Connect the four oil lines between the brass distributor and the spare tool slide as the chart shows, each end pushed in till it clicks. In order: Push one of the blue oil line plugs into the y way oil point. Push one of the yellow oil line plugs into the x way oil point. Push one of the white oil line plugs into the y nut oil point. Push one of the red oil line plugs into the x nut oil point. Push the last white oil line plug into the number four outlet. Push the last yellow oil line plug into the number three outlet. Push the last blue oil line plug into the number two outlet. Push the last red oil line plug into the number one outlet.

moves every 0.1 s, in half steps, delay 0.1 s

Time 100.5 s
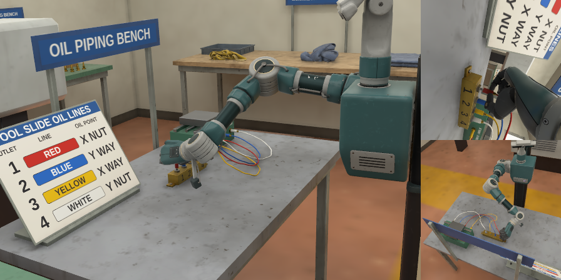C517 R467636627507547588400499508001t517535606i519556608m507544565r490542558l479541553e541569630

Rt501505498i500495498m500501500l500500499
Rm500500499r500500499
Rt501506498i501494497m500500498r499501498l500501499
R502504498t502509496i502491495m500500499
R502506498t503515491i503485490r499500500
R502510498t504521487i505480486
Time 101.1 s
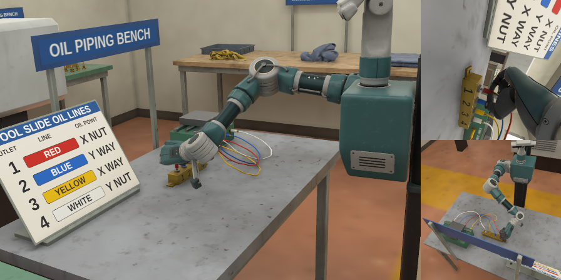C517 R467636627507547588400499508000t517535606i519556608m507545564r489543557l478542552e541569630

R502514498i504480485
R504516498t504521487m500500499r500500499l500500499
R504518498
R504520496i505479485
R504524496
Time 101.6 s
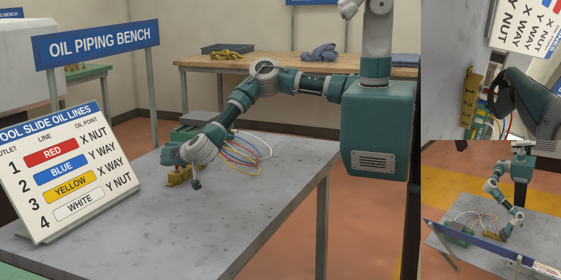C517 R467637628507547588400499509000t517536606i518556608m507545563r489542556l478542551e540570630

R504524496
R504518496
hold
hold
R504514498t503516491i503484489
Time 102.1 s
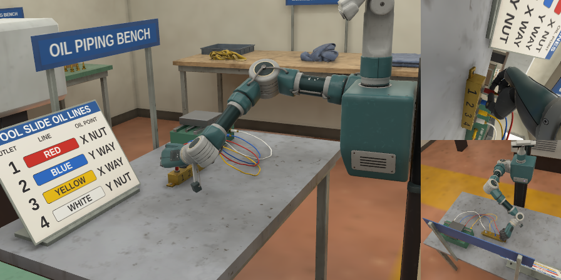C517 R467638627507547588400498509000t516536605i518557608m507545563r489542556l478542551e540571630

R504510498t501506497i501494497
R502506498t500499500i499500500
R502502498t501498500i500501500
R502496494t501498500i500502500
R503492490t501497501i500502500
R501490480t500494501i499507499m500500502r500499501l500499501e495504492
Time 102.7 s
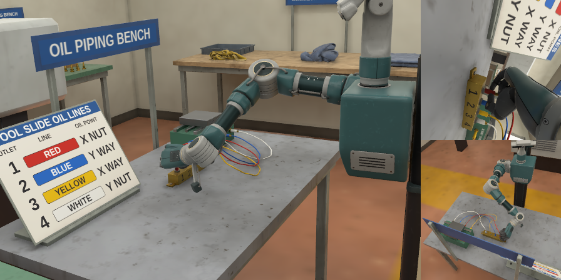C517 R467639627507547588400500508003t516534605i518559609m507545563r489542556l478542551e540570629

R500490470t500490501i498512499m500499506r500499504l500500503e493508488
R498486462t500486502i498515500l500499504
R499482456t499487505i498515503m500500506r500499507l502497504
R503470450498500500500t498487509i498513508m500500505l501498504e495506488
R514460445492502501500t498492506m500500504r500499504l501499504
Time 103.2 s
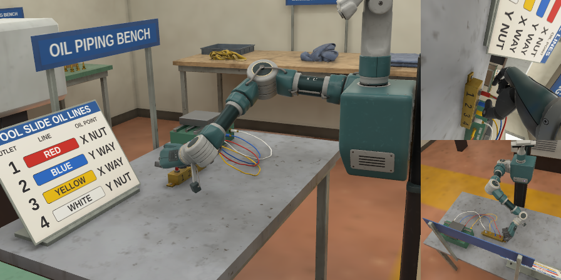C517 R467635619507547588400499508029t515517610i516578610m507544570r490541563l478539556e538571625

R532450440484504503500t500495503i500504504m500500503
R550438435476506504500r500500501
R562436434472508504500
R566436438470510504500
R568438438468510502500
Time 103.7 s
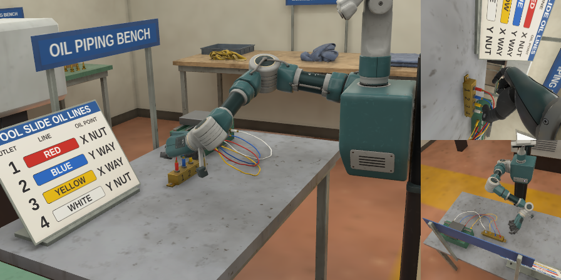C517 R477622603508563578401498512039t515510615i515584616m507544574r490540566l479539559e541563628

R568436438468510502500e515456509
R568436436468510504500e522426497
R566440440470510504500e527414490
R545462461480508503500e521442491
R517484483e508478497
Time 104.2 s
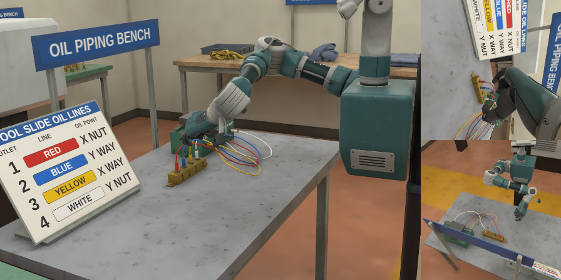C517 R493607587511581558402499520039t515510615i515584616m507544574r490540566l479539559e546547628

Re500498500
hold
hold
R504500498
hold
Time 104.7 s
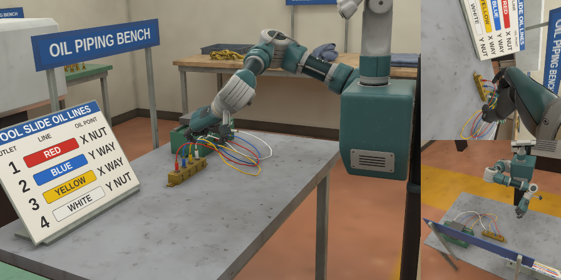C517 R494607586512582556402499521039t515510615i515584616m507544574r490540566l479539559e546547627

hold
hold
hold
hold
hold
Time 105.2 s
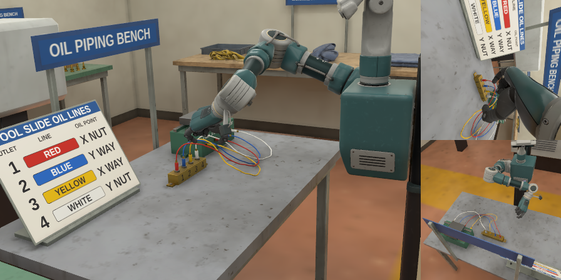C517 R494607586512582556402499521039t515510615i515584616m507544574r490540566l479539559e546547627

hold
hold
hold
hold
hold
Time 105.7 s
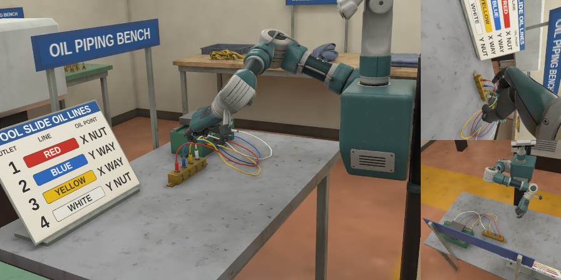C517 R494607586512582556402499521039t515510615i515584616m507544574r490540566l479539559e546547627

done
